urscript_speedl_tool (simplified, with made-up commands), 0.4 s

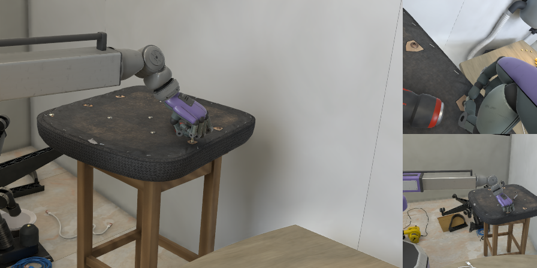R 16 577 1499, 3 99 15, 98 1 -21, 0, tips 18 39 103, 20 57 102, 7 34 78, -8 30 71, -17 31 63. Camera 783, 2 35 94, 100 -7 0

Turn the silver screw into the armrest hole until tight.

speedl(in_tool([0.001, -0.002, -0.001, -0.06, 0.07, 0.29]), a=5)
rq_move(255)
set_thumb([0.000, 0.000, 0.000])
set_index([0.000, 0.000, 0.000])
set_middle([0.000, 0.000, 0.000])
set_ring([0.000, 0.000, 0.000])
set_little([0.000, 0.000, 0.000])
